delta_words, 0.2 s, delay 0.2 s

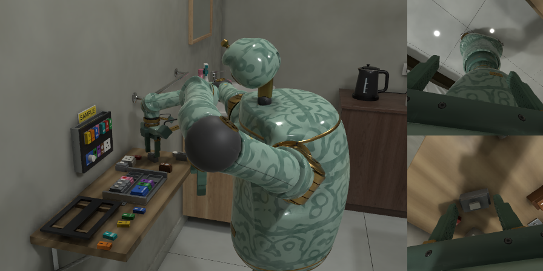R -202 677 1633, 0 100 0, 64 0 -77, 58. L -6 455 929, 0 100 0, -15 0 99, 110. Base. Camera 1567, 1 35 94, 100 -2 0

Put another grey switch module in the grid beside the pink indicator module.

R down 5 tipaway 0 close 28 L right 0 B500500500
